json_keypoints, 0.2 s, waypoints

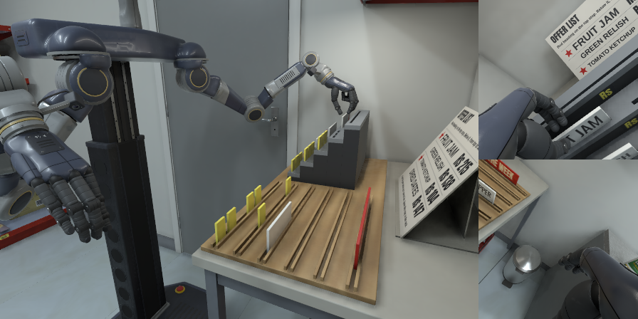R 320 -422 176, 0 0 -100, 100 0 0, 96, tips 15 -12 123, 21 106 124, 4 106 125, -13 107 122, -28 104 102. L 575 509 233, 15 2 -99, -99 3 -15, 16, tips 15 -31 124, 24 -62 125, 6 -62 125, -10 -43 58, -22 -41 52. Base. Camera 729 -638 378, -46 84 -29, 88 47 -3
{"right": {"points": [320.2, -421.6, 296.1, 262.0, -421.6, 176.3, 378.0, -421.6, 176.0], "thumb": [15.0, -12.0, 123.1], "index": [21.1, 105.7, 124.2], "middle": [4.0, 106.3, 125.3], "ring": [-12.5, 106.7, 121.6], "little": [-28.1, 104.4, 102.2]}, "left": {"points": [557.3, 506.5, 351.6, 557.5, 509.7, 230.3, 593.2, 508.4, 235.7], "thumb": [14.8, -30.9, 124.4], "index": [24.0, -62.3, 125.0], "middle": [6.3, -61.7, 124.9], "ring": [-9.7, -42.7, 57.7], "little": [-21.8, -40.7, 52.0]}, "base": [0.0, 0.0, 0.000]}

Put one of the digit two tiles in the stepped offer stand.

{"right": {"points": [320.4, -421.8, 296.0, 262.2, -421.8, 176.1, 378.2, -421.8, 175.9]}, "left": {"points": [548.5, 476.6, 368.4, 546.3, 479.9, 246.8, 586.5, 478.5, 252.8], "thumb": [14.9, -28.6, 124.4], "index": [24.0, -64.4, 125.0], "middle": [6.3, -63.9, 124.9], "ring": [-9.8, -40.8, 63.7], "little": [-21.7, -39.8, 55.8]}}
